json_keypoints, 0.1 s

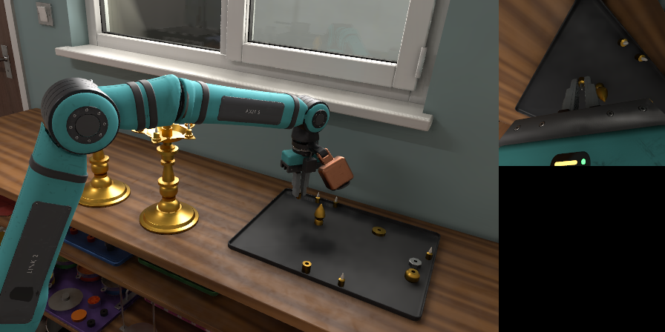R 552 -608 80, 0 0 -100, 51 -86 0, 12. Base. Camera -474 -572 622, 90 9 -42, 13 -99 6
{"arm": {"points": [552.9, -607.7, 200.3, 544.3, -594.3, 80.3, 560.4, -621.8, 80.3]}, "base": [0.0, 0.0, 0.000]}

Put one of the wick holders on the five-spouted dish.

{"arm": {"points": [557.0, -556.7, 251.8, 551.1, -548.4, 131.9, 561.5, -565.5, 131.8]}, "base": [0.0, 0.1, 0.000]}
